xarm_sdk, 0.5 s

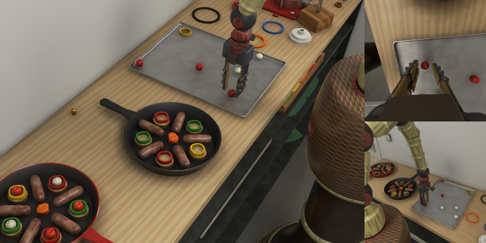R 438 -216 47, -1 0 -100, 87 -50 -1, 40. Base. Camera 621 1237 1226, -1 -73 -68, -100 -5 7
arm.set_servo_cartesian([437.6, -215.6, 47.0, -179.3, 0.1, 60.2])
arm.set_gripper_position(259)
base.move(0.0, 0.0, 0.0)

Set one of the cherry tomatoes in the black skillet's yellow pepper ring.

arm.set_servo_cartesian([436.1, -215.2, 36.1, -179.4, -0.3, 60.2])
arm.set_gripper_position(130)
base.move(0.1, 0.0, 0.0)
